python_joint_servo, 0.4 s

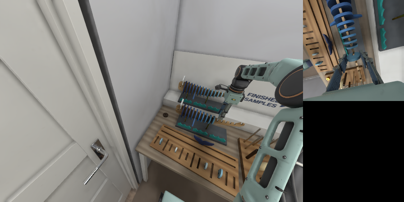R joints 11 39 15 76 -10 67 -85, 610 -21 201, -1 -1 -100, 100 -1 -1, 46. Torso joints 354. Base. Camera -4 173 700, 69 34 -64, 44 -90 0
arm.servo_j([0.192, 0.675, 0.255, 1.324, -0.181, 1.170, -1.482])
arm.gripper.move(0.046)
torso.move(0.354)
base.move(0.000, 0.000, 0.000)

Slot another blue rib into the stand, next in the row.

arm.servo_j([0.199, 0.680, 0.257, 1.359, -0.178, 1.124, -1.484])
arm.gripper.move(0.038)
